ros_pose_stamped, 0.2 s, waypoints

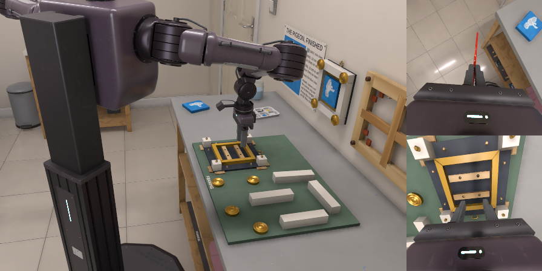R 417 -268 72, 0 0 -100, 73 69 0, 41. L 440 363 196, 41 7 -91, 18 -98 0, 3. Base. Camera -651 -784 725, 74 48 -47, 55 -84 1
right_pose: {position: {x: 0.4174, y: -0.2682, z: 0.0723}, orientation: {x: -0.395, y: -0.919, z: 0.001, w: 0.001}}
right_gripper: {position: 0.0406}
left_pose: {position: {x: 0.4397, y: 0.3630, z: 0.1965}, orientation: {x: -0.973, y: -0.087, z: -0.215, w: 0.019}}
left_gripper: {position: 0.0034}
base: {forward: 0.0000, left: 0.0000, turn_left: 0.000}

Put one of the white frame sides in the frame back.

right_pose: {position: {x: 0.4040, y: -0.3292, z: 0.0781}, orientation: {x: -0.401, y: -0.916, z: 0.001, w: 0.001}}
right_gripper: {position: 0.0467}
left_pose: {position: {x: 0.4394, y: 0.3618, z: 0.1972}, orientation: {x: -0.973, y: -0.087, z: -0.215, w: 0.020}}
left_gripper: {position: 0.0000}
